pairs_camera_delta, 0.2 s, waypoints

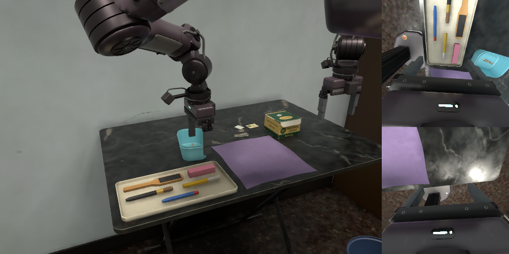R 475 -45 904, 3 91 41, 95 -16 27, 110. L 24 40 796, 3 91 42, -34 -38 86, 110. Base. Camera 1272, -3 -91 -42

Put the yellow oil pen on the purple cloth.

R: position x=+2 y=+18 z=+8 | L: position x=+0 y=+18 z=+8 rotation rx=+0.1 ry=+0.0 rz=-0.1 | base forward=+0 left=+0 turn_left=+0.0
